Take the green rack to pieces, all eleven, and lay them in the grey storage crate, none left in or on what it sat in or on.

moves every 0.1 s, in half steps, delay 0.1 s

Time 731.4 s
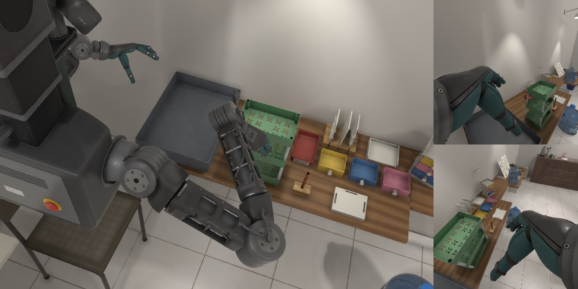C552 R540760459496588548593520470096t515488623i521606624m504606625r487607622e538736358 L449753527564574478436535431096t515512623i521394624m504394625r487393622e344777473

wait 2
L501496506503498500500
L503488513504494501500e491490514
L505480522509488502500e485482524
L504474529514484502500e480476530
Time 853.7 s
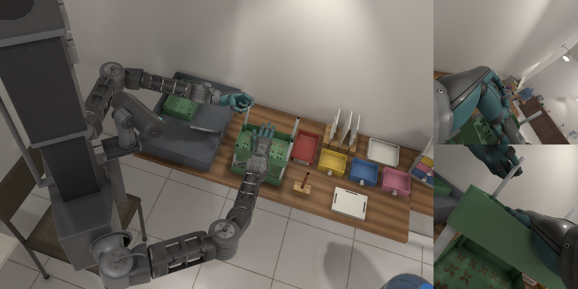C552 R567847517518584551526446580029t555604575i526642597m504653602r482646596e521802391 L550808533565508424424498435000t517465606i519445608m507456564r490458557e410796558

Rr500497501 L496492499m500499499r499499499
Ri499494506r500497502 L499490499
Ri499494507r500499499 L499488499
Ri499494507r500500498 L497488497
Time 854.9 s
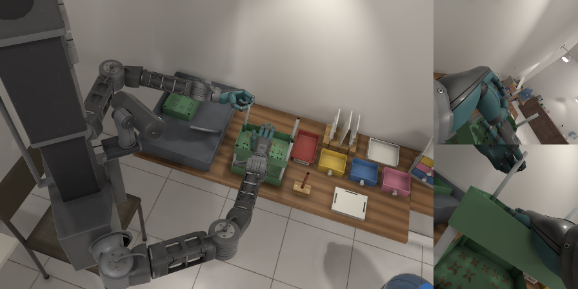C552 R567848516517585549527448581032t555604575i526645595m504655600r482648594e521803391 L550804533565507424424498435000t515465606i519445608m507455563r489457556e410792558

Ri501489512m501498502r500498502 L497482497
Ri500491510m500499502r500497503 L496506499
Ri500491510m500498502r500497503
Ri500491510m500499501
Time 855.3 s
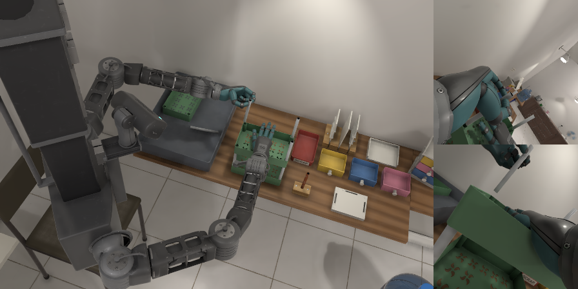C552 R567847517518584551526446580030t555604575i527644596m505654602r482647595e521803391 L550800533564507424424499435000t517465606i519445608m507455563r489457556e410790558

Ri499489511m500500499r500497503
Ri499488512m500500499r500498502
Ri499488511m500501499r500497503
Ri499491508r500498501
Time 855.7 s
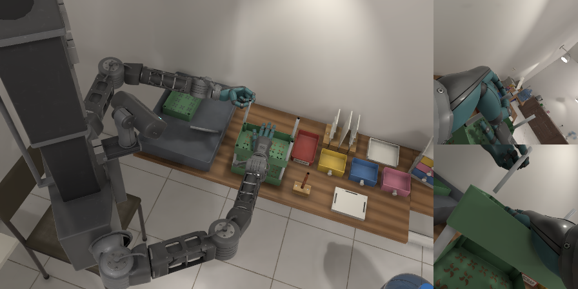C552 R567847517518584551526446580029t555604575i527643598m505653602r483646597e521803391 L550801533565508424424499435000t517465606i519445608m507455563r489457556e410790558

Rr500496502
Rr499498500 L496504499
Rr499499499
Rr499498500
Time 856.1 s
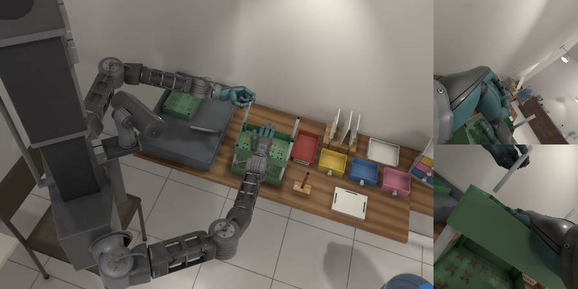C552 R567848517518585550526447581030t555604575i527643597m505654602r483644598e521802391 L550801533565508424424499435000t517465606i519445608m507455563r489457556e410790558

Ri499491509r500498502 L497504497
Rr500499502 L497502497
Ri499491510r500501501 L496498499
Rm499499501 L496492499
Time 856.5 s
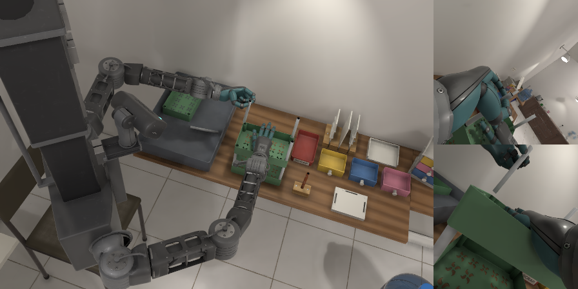C552 R567848516518585550527447581030t555604575i527643596m505654601r482643597e521802391 L550801533565508424424499435000t517465606i519445608m507455563r489457556e410790558

Rr501500501 L494484497
Ri499490511 L492480497501498504500
Rm500499501r501500501 L480484500508494509500
Ri499489512 L469492503513492513500
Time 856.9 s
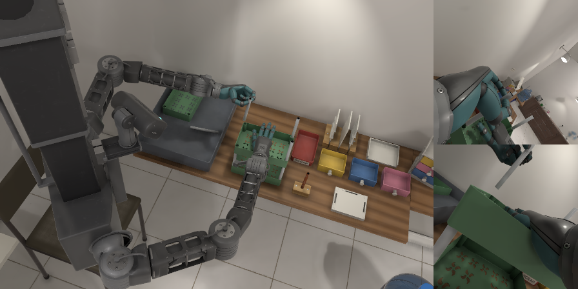C552 R567848516517585550526447581030t555604575i527644596m504654602r482645597e521803391 L549797533565509424424498435000t517465606i519445608m507455563r489457556e409786557

Ri499489511m500499501 L458502505517490517500
Ri499488512r500499501 L450508507522488520500
Rr501498502 L446510508524484521500t504483491e458432483
Rr501497503 L445510509524484521500e453462490
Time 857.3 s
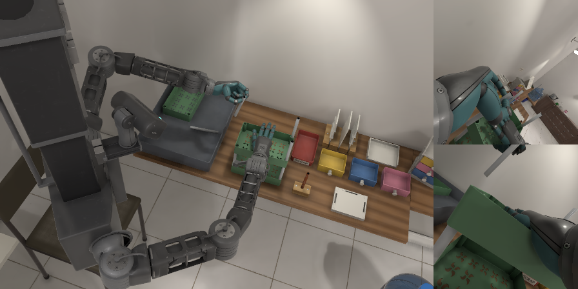C552 R567847517518585550526447580030t555604575i527644597m504653602r482647595e521803391 L542797535568526432430498429000t517465606i519445608m507455563r489457556e402773555

Rm500501500 L443514508524484524500e452492497
Rr500498502 L445516507525486526500e456510501
Rr500497503 L446514505525486526500e463526505
Ri499491509m501500500r500498502 L446512505524486524500e467532507
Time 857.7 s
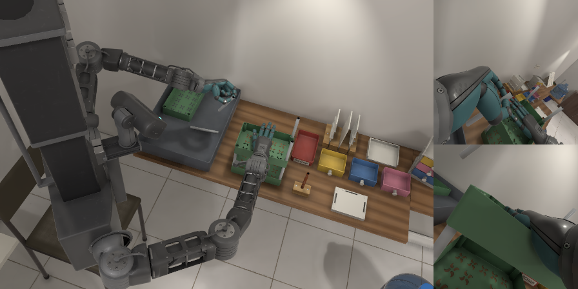C552 R567847517518584551526446580030t555604575i527643598m504654601r482646596e521803391 L529801538569552449440502420000t517465606i519445608m507455563r489457556e390771555

Rr500497503 L446514508525484523500e475532505
Rr500498501 L448518509525484523500e480532505
Rm500499500r500496503 L448526512524484524500e486532506
Rr500498501 L448536518524484524500e487528504
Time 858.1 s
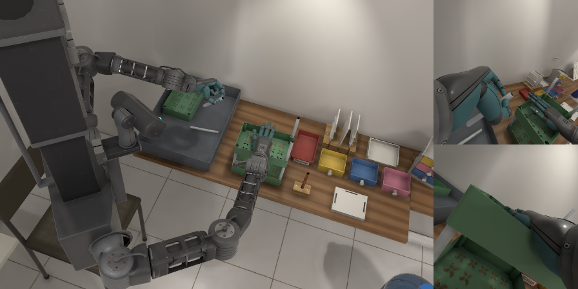C552 R568847517518584551526446580030t555604575i527643598m505654601r482646597e521803391 L519804541564569466448507415000t517465606i519446608m507455563r489457556e385777556

Ri499492508m500499500r500497502 L449550522525484523500e490532504
Rm500500499r500499499 L449560525525484523500e493536504
Rm500498500r500498500 L449570528524484524500e493536504
Ri499493507m500500499r500500497 L450574529524484524500
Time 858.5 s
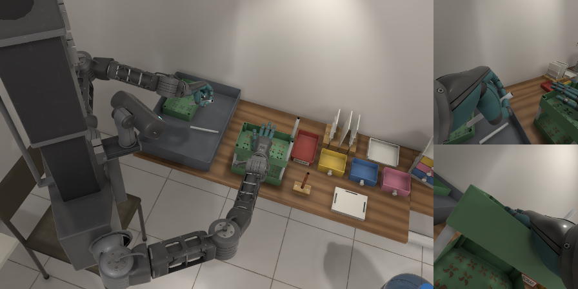C552 R568847517519584551526445580029t555604575i527642598m504654602r482646597e521802391 L508814546554583488457515411000t517465606i519446608m507455563r489457556e383784557

Ri499493507r500501496 L450576532524484524500
Rm500500499r500501498 L452576531525484523500
Rm500500501r500499503 L449578531525484523500
Ri499491510r500498503 L449578531524484524500e508518503
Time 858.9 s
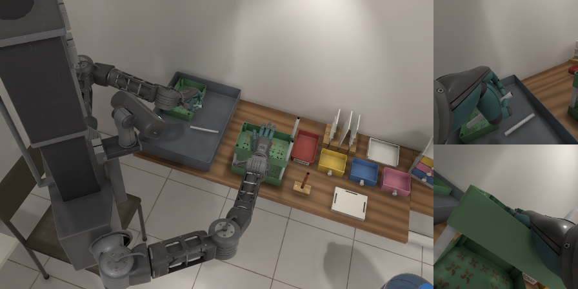C552 R567848516518585550527447581030t555604575i527644595m504654601r482646594e521802391 L497831555539592510464525410000t518465606i519445608m507455563r489457556e382789557

Rr500498503 L449578531524484524500e513520504
Ri499490511r500501500 L450578529524484524500e518518504
Rm500499501 L455578528524486521500e524512504
Rr500499502 L460578522520488520500e528512506
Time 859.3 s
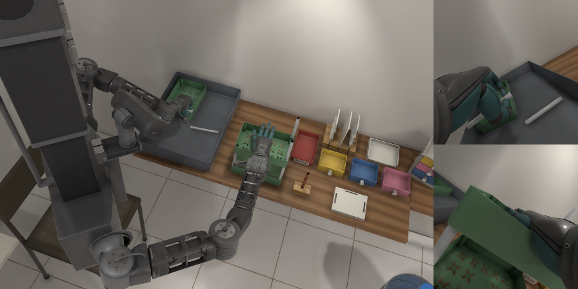C552 R567848516517585550526447581031t555604575i526645595m504655600r482645596e521803391 L486847563521593530469536412000t518465606i519445608m507455563r489457556e384793558

Ri500489511r500499501e497522500 L472578514513492513500e525518503
Rm500498502 L482578507507496507500e527520502
Ri500489511r500499501 L489572500e527516502
Ri500489511m500498502r500498503 L494562497
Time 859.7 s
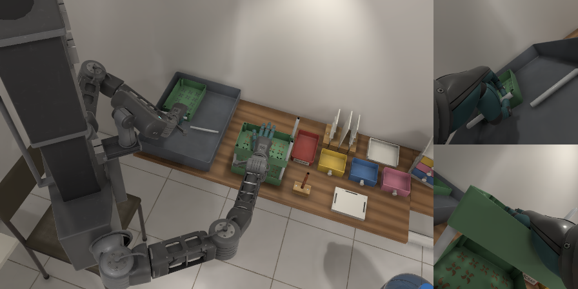C552 R567848516517585550526447581030t555604575i527644596m504654601r482646596e521802391 L481864567509591541471542414000t518465606i519445608m507455563r489457556e390796559

Rr500497503 L494546497
Rr500498502 L494530497t503486493i503515489
Ri499489511r500499501 L494516497t501495498i501506497
Rr500498502 Lt500501500i500499500
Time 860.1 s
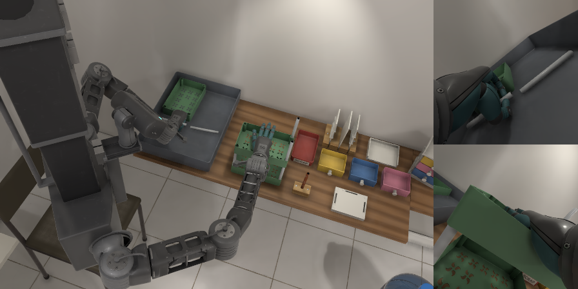C552 R567848517517585550526447581029t555604575i527644596m504653602r482645597e521802391 L480874567509590542471542414000t518465606i519445608m507455563r489457556e394798559

L494506497t500503500i499497500
Lt501506500i500496499
Rr500498502 Lt500509501i499491499m500501505r500502504
Lt500510502i499491499m500501506r500501505
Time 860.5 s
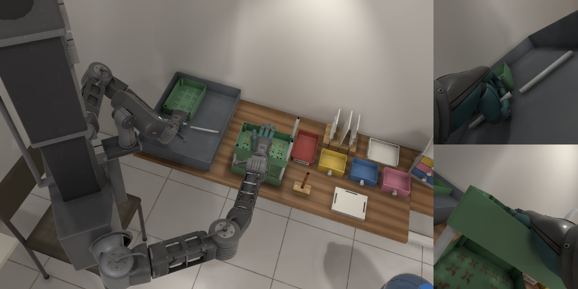C552 R567848517518585550526447581029t555604575i527644596m504653602r482644598e521802391 L481873567509591541471542414003t517466605i518442608m507455563r489457556e394798559

Rm500500501r500498502 Lt500510502i499495499m499500506r501501505
Rm500501500r500498502 Lt500511502m499500506r501501506
Rr500499502 Li500499501m500501505
Rm500497503 Lt501510502m500501504r500501504
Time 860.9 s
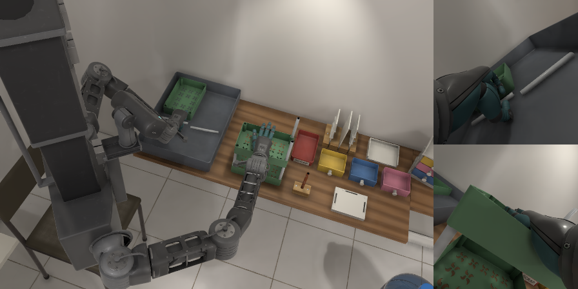C552 R567847517518585550526447580030t555604575i527643597m504655601r482644598e521802391 L481873567509591541471542414009t517470605i518436607m506456570r490459562e394798559

Rm500496504 Lt501510502i499498502
Rm500497503 Lt501510502
Rm500499500r500499501 Li499497501
Rm500500499
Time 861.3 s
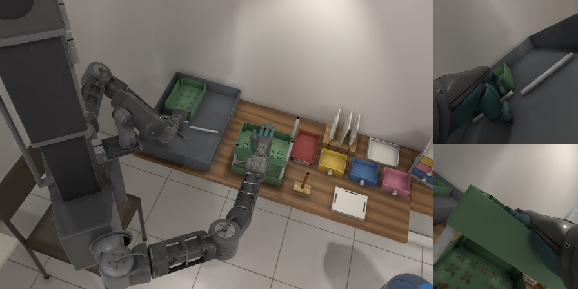C552 R567847517518585550526447580029t555604575i527643597m504652603r482645597e521802391 L481872567509591541471542414010t517472605i518437608m506457574r490460566e393798559

Ri499490511m500501499 Lt501509502i499496501
Rr500498502
hold
Ri500491510 Lt501509501i499496501
